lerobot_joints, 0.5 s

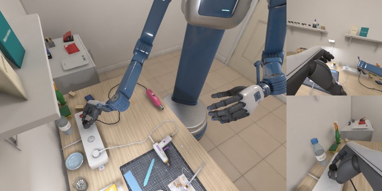R joints 16 18 -8 70 143 82 -30, 737 -600 849, 57 -41 -72, -58 -81 1, 16, tips 23 40 177, 21 91 178, 10 64 88, -14 61 79, -31 60 72. L joints -3 23 -11 117 72 -45 2, 598 59 1090, 3 -83 -56, -91 21 -35, 136, tips 21 15 175, 30 -148 177, 6 -149 178, -18 -150 173, -40 -147 146. Torso joints 608. Camera 1132 -123 1628, -65 -19 -73, -28 96 0
{"right_j1.pos": 16.0, "right_j2.pos": 17.5, "right_j3.pos": -8.3, "right_j4.pos": 70.2, "right_j5.pos": 143.4, "right_j6.pos": 82.3, "right_j7.pos": -30.5, "right_grip.pos": 12, "right_thumb_x.pos": 22.7, "right_thumb_y.pos": 39.6, "right_thumb_z.pos": 176.7, "right_index_x.pos": 21.4, "right_index_y.pos": 90.6, "right_index_z.pos": 178.3, "right_middle_x.pos": 9.5, "right_middle_y.pos": 63.7, "right_middle_z.pos": 88.5, "right_ring_x.pos": -14.2, "right_ring_y.pos": 61.4, "right_ring_z.pos": 79.3, "right_little_x.pos": -31.4, "right_little_y.pos": 59.6, "right_little_z.pos": 71.9, "left_j1.pos": -3.1, "left_j2.pos": 23.3, "left_j3.pos": -10.9, "left_j4.pos": 116.7, "left_j5.pos": 72.4, "left_j6.pos": -45.2, "left_j7.pos": 2.2, "left_grip.pos": 100, "left_thumb_x.pos": 21.3, "left_thumb_y.pos": 15.4, "left_thumb_z.pos": 175.3, "left_index_x.pos": 29.9, "left_index_y.pos": -148.4, "left_index_z.pos": 177.0, "left_middle_x.pos": 5.6, "left_middle_y.pos": -149.0, "left_middle_z.pos": 177.9, "left_ring_x.pos": -17.8, "left_ring_y.pos": -149.9, "left_ring_z.pos": 172.6, "left_little_x.pos": -39.9, "left_little_y.pos": -147.0, "left_little_z.pos": 145.9, "t1.pos": 608.0}

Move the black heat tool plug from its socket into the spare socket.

{"right_j1.pos": 16.4, "right_j2.pos": 17.2, "right_j3.pos": -8.4, "right_j4.pos": 68.2, "right_j5.pos": 142.9, "right_j6.pos": 81.1, "right_j7.pos": -29.5, "right_grip.pos": 1, "right_thumb_x.pos": 24.7, "right_thumb_y.pos": 62.3, "right_thumb_z.pos": 170.6, "right_index_x.pos": 24.4, "right_index_y.pos": 69.2, "right_index_z.pos": 171.7, "right_middle_x.pos": 9.5, "right_middle_y.pos": 63.8, "right_middle_z.pos": 89.2, "right_ring_x.pos": -14.3, "right_ring_y.pos": 61.4, "right_ring_z.pos": 79.6, "right_little_x.pos": -30.6, "right_little_y.pos": 59.7, "right_little_z.pos": 72.5, "left_j1.pos": -3.1, "left_j2.pos": 23.3, "left_j3.pos": -10.9, "left_j4.pos": 116.6, "left_j5.pos": 72.4, "left_j6.pos": -45.2, "left_j7.pos": 2.2, "left_grip.pos": 100, "left_thumb_x.pos": 21.3, "left_thumb_y.pos": 15.4, "left_thumb_z.pos": 175.3, "left_index_x.pos": 29.9, "left_index_y.pos": -148.4, "left_index_z.pos": 177.0, "left_middle_x.pos": 5.6, "left_middle_y.pos": -149.0, "left_middle_z.pos": 177.9, "left_ring_x.pos": -17.8, "left_ring_y.pos": -149.9, "left_ring_z.pos": 172.6, "left_little_x.pos": -39.9, "left_little_y.pos": -147.0, "left_little_z.pos": 145.9, "t1.pos": 608.1}
